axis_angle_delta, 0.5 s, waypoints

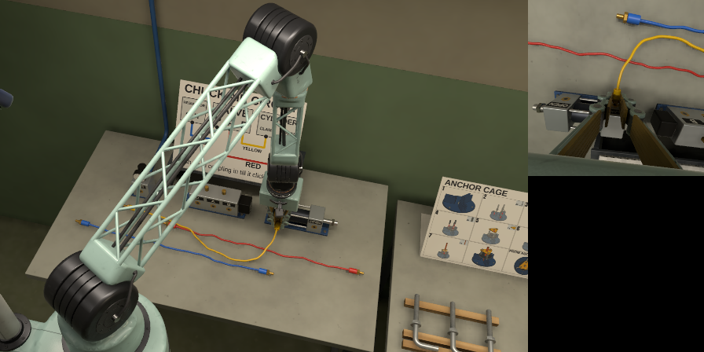R 630 -304 60, 16 0 -99, 1 100 0, 16. Base. Camera -427 -402 1563, 63 9 -77, 21 -98 5

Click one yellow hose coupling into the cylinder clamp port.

position: -1.6 -0.1 0.0; rotation: -0.05 -1.00 0.03 0.4; gripper: 0.0
base: 0.0 0.0 0.0
